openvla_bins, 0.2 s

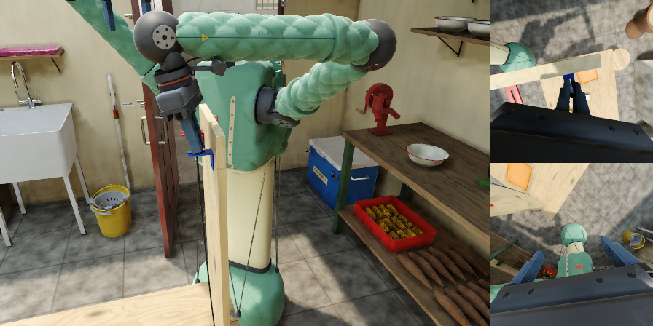R -308 -362 934, 0 89 46, -92 -18 34, 110. L -95 -36 696, 26 87 41, -14 46 -88, 7. Camera 1706, 0 -89 -46

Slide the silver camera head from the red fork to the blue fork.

128 128 128 128 128 128 255 128 128 128 128 128 128 45
